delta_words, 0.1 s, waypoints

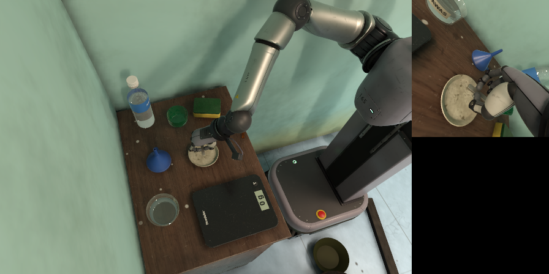R -16 808 413, -1 99 12, -100 0 -3, 1, tips 15 28 90, 18 46 91, 5 38 53, -8 35 48. Camera 857, 0 87 49, 100 0 0

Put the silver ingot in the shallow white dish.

R right 3 down 1 away 5 tipaway 1 close 1t501508497i499493496m500500500r500500499
